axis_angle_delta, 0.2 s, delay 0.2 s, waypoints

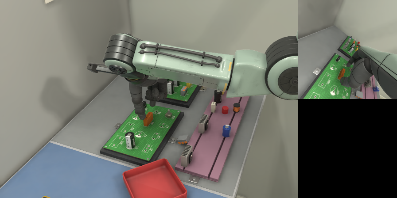R 610 11 74, 0 0 -100, 4 -100 0, 27, tips 19 24 149, 19 88 150, 8 52 85, -13 50 74. Base. Camera 217 639 603, 43 -71 -56, -87 -48 -7

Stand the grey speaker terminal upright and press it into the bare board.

position: 0.0 0.0 3.1; rotation: 0.01 0.01 1.00 0.8; gripper: 2.8; thumb: 0.0 0.0 0.0; index: -0.1 0.0 0.0; middle: 0.0 0.0 0.4; ring: 0.0 -0.1 0.5
base: 0.0 0.0 0.0
